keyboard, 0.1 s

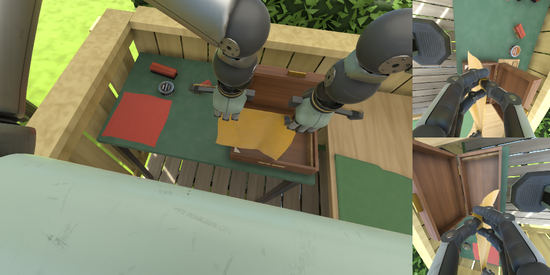R 249 479 287, 5 97 25, -20 26 -95, 0, tips 0 -8 146, 23 -4 144, 0 9 149, -23 -3 145. L 62 480 325, 5 97 25, 20 -26 94, 0, tips 0 8 146, 23 4 143, 0 -9 149, -23 3 144. Base. Head 12 64. Camera 795, 0 90 44, 100 0 0

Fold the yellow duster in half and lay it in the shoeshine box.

R> d21 s5 L> d21 s5
